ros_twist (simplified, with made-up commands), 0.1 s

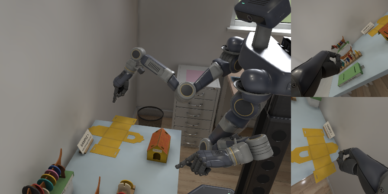R 617 -87 972, -11 -13 -99, 84 52 -16, 0, tips 32 78 95, 28 106 124, 5 40 64, -10 37 59, -22 37 55. L 252 392 960, 45 24 -86, -88 -4 -47, 0, tips 33 -78 95, 28 -107 124, 5 -40 64, -10 -38 59, -22 -37 54. Base. Camera 332 1019 1600, 13 -86 -48, -99 -17 3

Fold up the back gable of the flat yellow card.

right_twist: {linear: {x: 0.085, y: -0.042, z: -0.074}, angular: {x: -0.05, y: 0.05, z: 0.39}}
right_gripper: {position: 0.000}
right_thumb: {thumb_x: 0.000, thumb_y: 0.000, thumb_z: 0.000}
right_index: {index_x: 0.000, index_y: 0.000, index_z: 0.000}
right_middle: {middle_x: 0.000, middle_y: 0.000, middle_z: 0.000}
right_ring: {ring_x: 0.000, ring_y: 0.000, ring_z: 0.000}
right_little: {little_x: 0.000, little_y: 0.000, little_z: 0.000}
left_twist: {linear: {x: 0.084, y: -0.070, z: -0.042}, angular: {x: 0.21, y: -0.27, z: -0.01}}
left_gripper: {position: 0.000}
left_thumb: {thumb_x: 0.000, thumb_y: 0.000, thumb_z: 0.000}
left_index: {index_x: 0.000, index_y: 0.000, index_z: 0.000}
left_middle: {middle_x: 0.000, middle_y: 0.000, middle_z: 0.000}
left_ring: {ring_x: 0.000, ring_y: 0.000, ring_z: 0.000}
left_little: {little_x: 0.000, little_y: 0.000, little_z: 0.000}
cmd_vel: {linear: {x: 0.000, y: 0.000}, angular: {z: 0.00}}
